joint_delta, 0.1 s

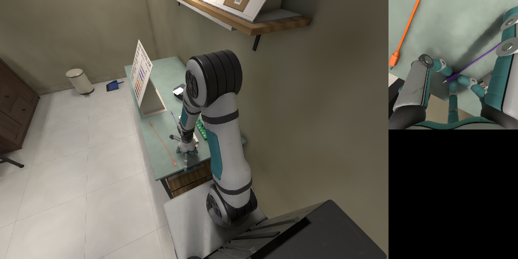R joints 0 24 135 0 21 102, 426 4 -1, 1 0 -100, -21 -98 0, 18, tips 0 -17 132, 112 -36 130, 10 14 132, -10 14 132, -110 -35 132. Torso joints 640. Base. Head -25 51. Camera 10 155 780, 57 -27 -78, -42 -91 0

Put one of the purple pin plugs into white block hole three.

R500502500501499500493t500504501i501500499m498497501r502497501l497499497 B500500500
